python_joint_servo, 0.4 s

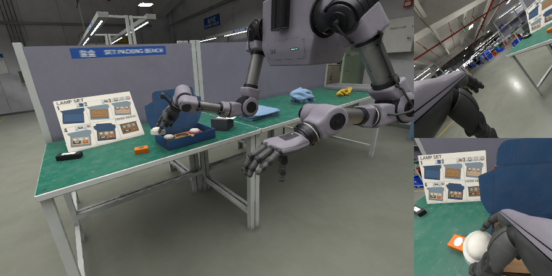R joints 11 -5 95 -35 -77 105, 553 -329 110, 58 13 -80, -2 -98 -17, 45, tips 14 6 124, 24 86 125, 5 44 63, -12 42 56, -28 39 51. L joints -35 12 134 8 -37 0, 359 281 110, 41 -3 -91, -90 14 -41, 96, tips 15 12 123, 26 -105 124, 5 -106 125, -16 -106 122, -40 -102 103. Torso joints 499. Base. Camera 677 728 410, -31 -89 -33, -93 35 -7
right.servo_j([0.190, -0.081, 1.661, -0.608, -1.338, 1.831])
right.gripper.move(0.045)
right.move_thumb(0.014, 0.006, 0.124)
right.move_index(0.024, 0.086, 0.125)
right.move_middle(0.005, 0.044, 0.063)
right.move_ring(-0.012, 0.042, 0.056)
right.move_little(-0.028, 0.039, 0.051)
left.servo_j([-0.609, 0.207, 2.339, 0.139, -0.651, 0.003])
left.gripper.move(0.096)
left.move_thumb(0.015, 0.012, 0.123)
left.move_index(0.026, -0.105, 0.124)
left.move_middle(0.005, -0.106, 0.125)
left.move_ring(-0.016, -0.106, 0.122)
left.move_little(-0.040, -0.102, 0.103)
torso.move(0.499)
base.move(0.000, 0.000, 0.000)

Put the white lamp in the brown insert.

right.servo_j([0.103, -0.013, 1.759, -0.686, -1.624, 2.095])
right.gripper.move(0.030)
right.move_thumb(0.016, 0.021, 0.124)
right.move_index(0.023, 0.070, 0.124)
right.move_little(-0.027, 0.039, 0.051)
left.servo_j([-0.609, 0.205, 2.339, 0.137, -0.652, 0.001])
